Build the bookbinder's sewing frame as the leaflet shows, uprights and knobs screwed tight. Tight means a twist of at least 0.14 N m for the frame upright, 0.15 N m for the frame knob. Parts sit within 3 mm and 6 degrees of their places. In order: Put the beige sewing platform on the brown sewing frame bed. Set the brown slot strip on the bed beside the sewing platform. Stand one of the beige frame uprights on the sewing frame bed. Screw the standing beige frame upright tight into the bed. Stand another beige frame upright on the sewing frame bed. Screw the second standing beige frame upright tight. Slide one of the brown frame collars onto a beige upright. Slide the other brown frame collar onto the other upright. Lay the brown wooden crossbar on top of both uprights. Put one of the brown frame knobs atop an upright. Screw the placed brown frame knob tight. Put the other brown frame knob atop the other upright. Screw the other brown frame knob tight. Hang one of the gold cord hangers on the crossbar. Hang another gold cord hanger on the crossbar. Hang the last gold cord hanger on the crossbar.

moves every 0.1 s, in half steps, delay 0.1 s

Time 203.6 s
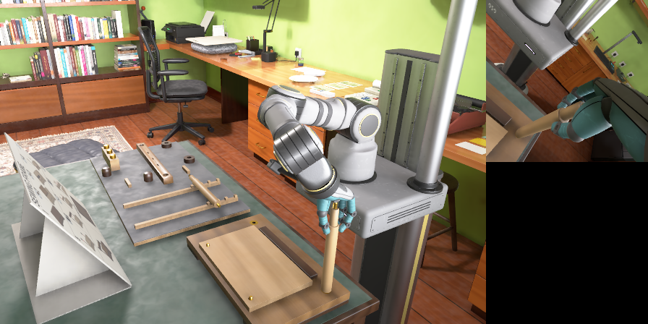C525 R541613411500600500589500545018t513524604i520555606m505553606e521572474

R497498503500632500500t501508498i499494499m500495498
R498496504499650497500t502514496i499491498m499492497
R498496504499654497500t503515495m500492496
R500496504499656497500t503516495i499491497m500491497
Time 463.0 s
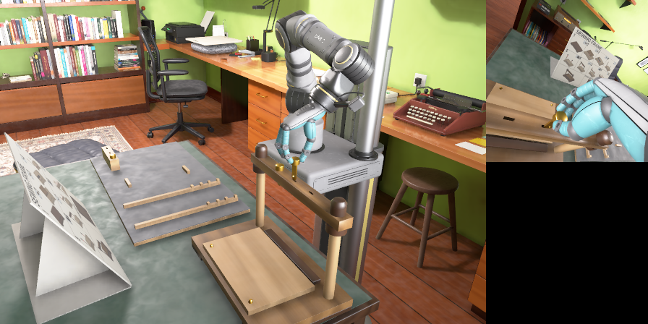C525 R525590439499600491400499497013t512527604i520551606m506553605e532537523

hold
hold
R499504502
hold
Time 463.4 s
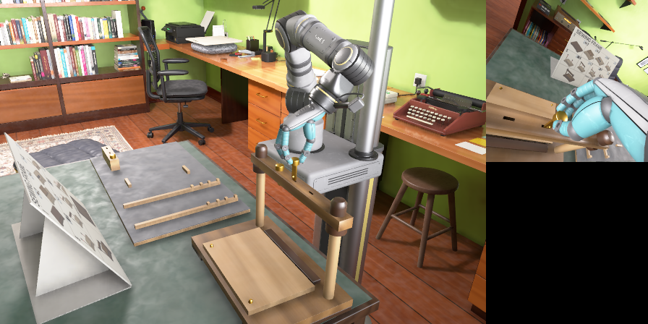C525 R525590440499600490400499497013t512527604i520551606m506553604e532537523

hold
R499498502497504503500
R499492502491508505500
hold
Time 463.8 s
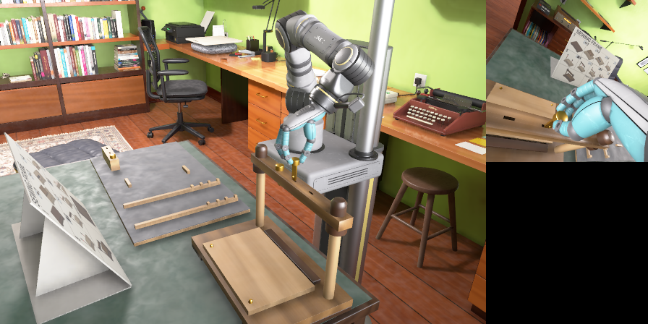C525 R525590440499599490400499498013t512527604i520551606m506553604e532537523

R498492504
R498496504
R498500504
R497504501
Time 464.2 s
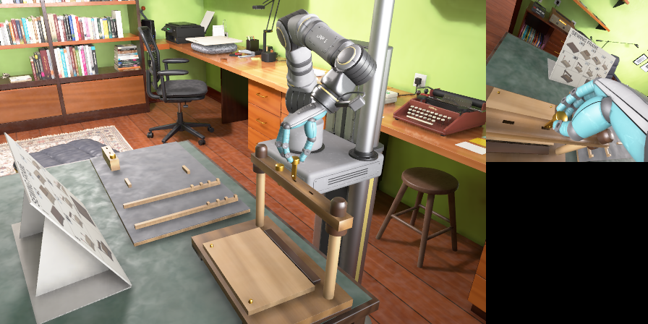C525 R525589440497599487400497501013t512527604i520552606m506553604e532536524

R497506501
R497508501
R499508502t502512497i499494498
R499508502
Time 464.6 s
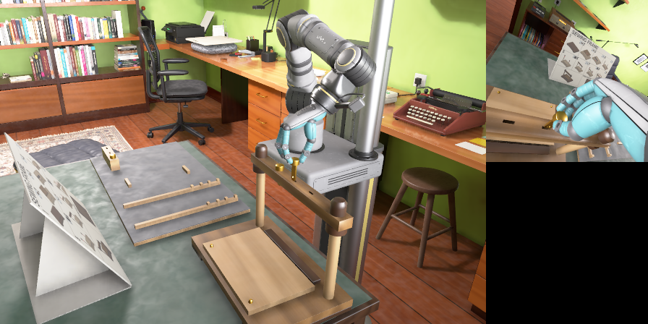C525 R525590440497599487400497501013t512527604i520551606m506553604e532536524

hold
hold
R496498500502500496500
R496492500501498494500
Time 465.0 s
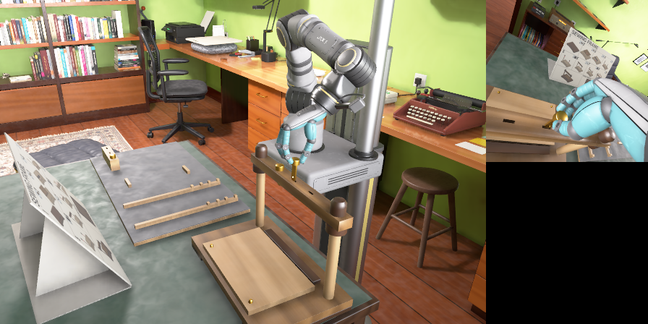C525 R526590440497599486400497501013t513527604i520551605m506552604e532536524

R496490500
hold
hold
R497500501
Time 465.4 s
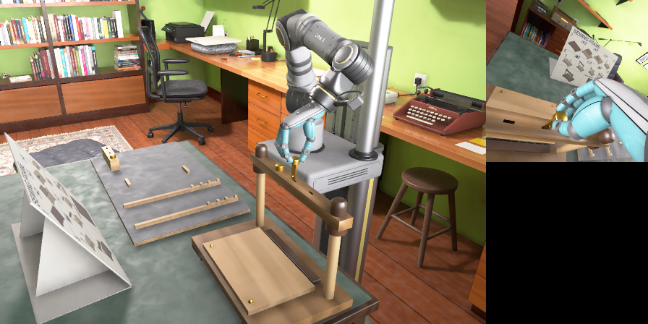C525 R525589440499599487400499500013t513527604i520551605m506552604e532536524

R497504501
R497508501
R499510502
R499510502
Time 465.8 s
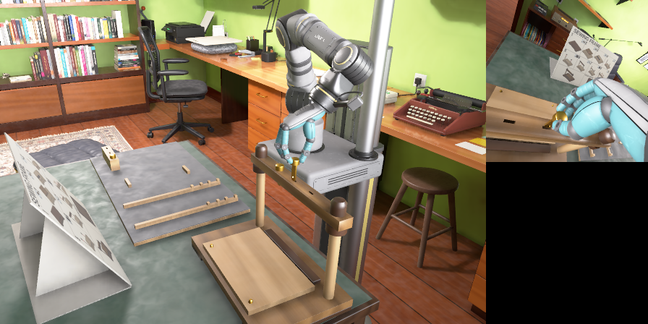C525 R525590439499599487400499500013t513527604i520551605m506552604e532536524

hold
hold
hold
R497498501502498496500t502513496m500495499
R497492503502496495500
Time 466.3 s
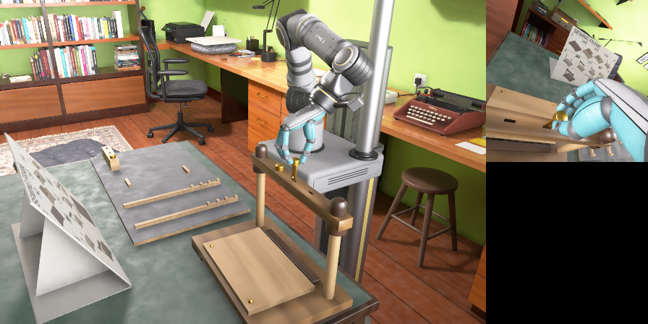C525 R525590440499599486400499500013t513527604i520551605m506552604e532536524

R495490502
hold
R497496501
R499500502
